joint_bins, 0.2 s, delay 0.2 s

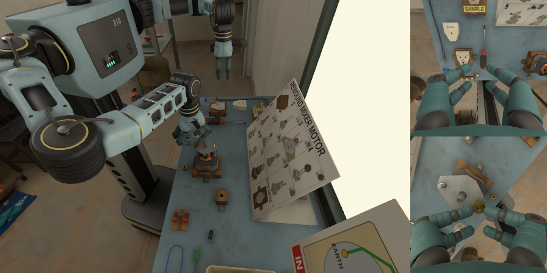R joints 73 33 -92 113 -108 86 34, 381 -67 138, 0 -1 -100, -68 -74 0, 13, tips 19 -15 109, 19 15 109, -19 15 108, -19 -15 108. L joints 83 64 -81 122 -91 94 -18, 403 229 250, 0 0 -100, 25 -97 0, 25, tips 19 21 131, 19 -21 131, -19 -21 131, -19 21 131. Torso joints 778. Base. Camera 611 -478 619, -29 65 -70, 94 34 -7

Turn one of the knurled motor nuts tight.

134 133 122 131 131 123 43 30 128 128 128 128 128 128 128 128 128 128 128 128 128 128 128 128 128 128 128 57 128 128 128 128 128 128 128 128 128 128 128 128 128 128 128 128
